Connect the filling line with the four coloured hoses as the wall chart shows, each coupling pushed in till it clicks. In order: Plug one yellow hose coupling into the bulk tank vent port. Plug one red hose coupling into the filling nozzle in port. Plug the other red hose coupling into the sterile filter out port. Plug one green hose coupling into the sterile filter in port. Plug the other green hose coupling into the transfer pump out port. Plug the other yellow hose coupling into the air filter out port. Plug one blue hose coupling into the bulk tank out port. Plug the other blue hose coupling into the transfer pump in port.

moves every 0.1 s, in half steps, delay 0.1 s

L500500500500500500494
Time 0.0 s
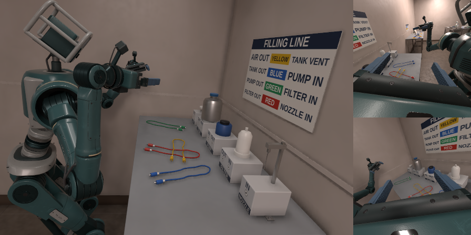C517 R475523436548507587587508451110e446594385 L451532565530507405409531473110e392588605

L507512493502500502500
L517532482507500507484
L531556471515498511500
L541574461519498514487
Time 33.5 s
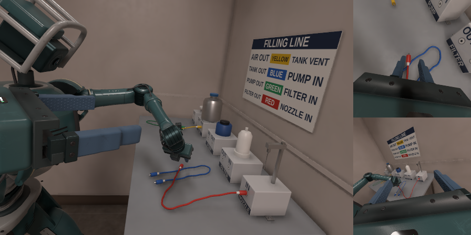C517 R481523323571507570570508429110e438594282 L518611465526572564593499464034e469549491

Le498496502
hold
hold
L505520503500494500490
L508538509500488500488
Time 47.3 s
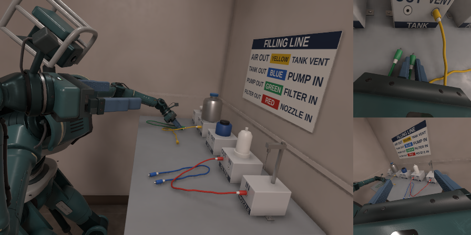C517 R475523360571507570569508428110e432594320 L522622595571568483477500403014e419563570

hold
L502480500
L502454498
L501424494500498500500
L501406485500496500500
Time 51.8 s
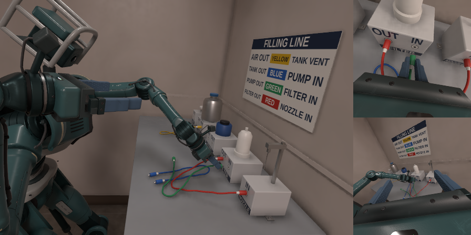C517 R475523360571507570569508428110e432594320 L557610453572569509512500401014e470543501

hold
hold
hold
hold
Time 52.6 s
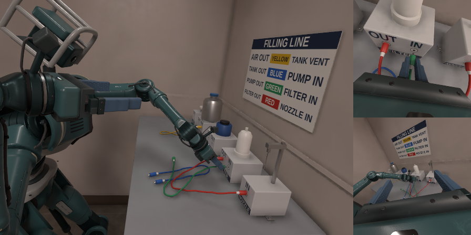C517 R475523360571507570569508428110e432594320 L560610454572569509512500401014e471545498

L515498501
L515500503
L519500502
L521500504
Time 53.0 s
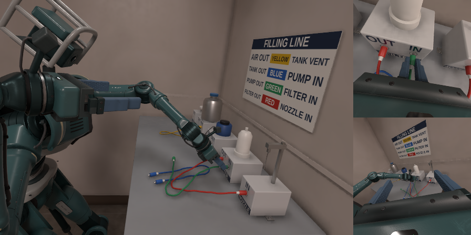C517 R475523360571507570569508428110e432594320 L563610454572569509512500401014e471547497

L521500504
L521500504500502498500
L519498502
L513498502
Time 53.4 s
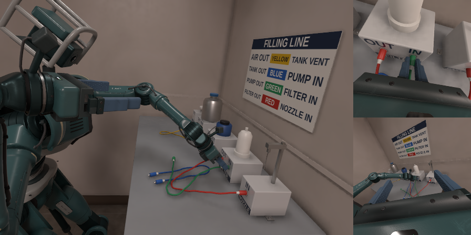C517 R475523360571507570569508428110e432594320 L564610454571570509512500401014e471548495

L504498501
L496498501
L494498499
L494498499
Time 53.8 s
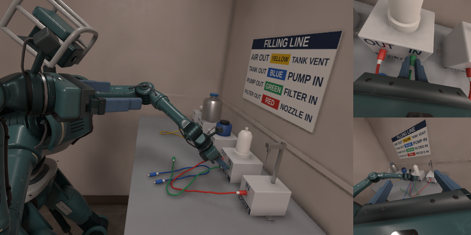C517 R475523360571507570569508428110e432594320 L564610454572569508512500401014e471548496

hold
hold
L494498499500500500520
hold
hold
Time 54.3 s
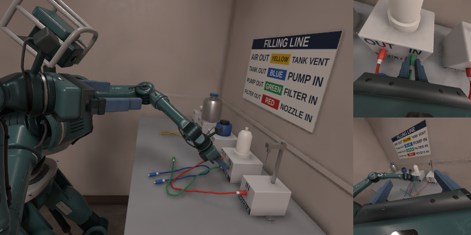C517 R475523360571507570569508428110e432594320 L564611454572569508511500401020e471548497

hold
hold
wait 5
L502500498
hold
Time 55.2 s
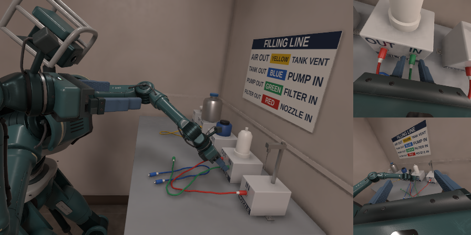C517 R475523360571507570569508428110e432594320 L564610454572569508512500401034e471547497

hold
hold
L494490501500492500500
L486480503500484500500
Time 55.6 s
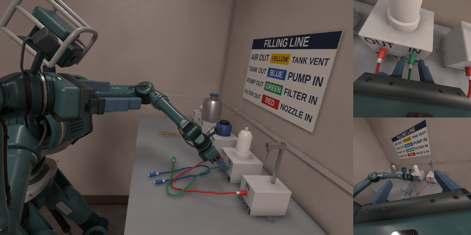C517 R475523360571507570569508428110e432594320 L564610454572569508512500401034e471547496

L476472505500476500500
L467472509498470502500
L464474512498466502500
L458480517498464502500
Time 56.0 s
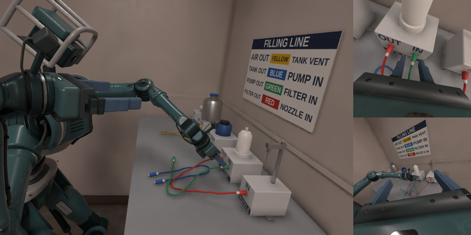C517 R475523360571507570569508428110e432594320 L560606455570569518525500403034e470543495

L457484521500464502500
L456490523500464502500
L454496526500464502500e494482491
L452498526498464500500
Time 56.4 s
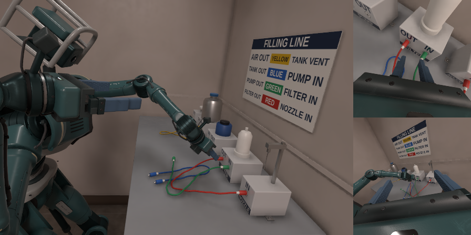C517 R475523360571507570569508428110e432594320 L551601459562570535550499413034e469539493

L450500526498464500500
L451504528500464502500
L451508528500464502500
L450508526498464502500
